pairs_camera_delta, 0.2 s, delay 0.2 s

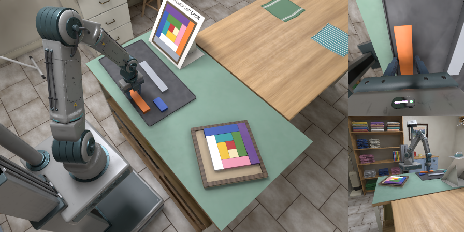R -200 -112 1159, 0 51 86, 80 -51 31, 48. Base. Camera 973, 1 -51 -86

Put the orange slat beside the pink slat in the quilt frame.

position x=+1 y=+0 z=+0 grip=-14 | base forward=+0 left=+0 turn_left=+0.0
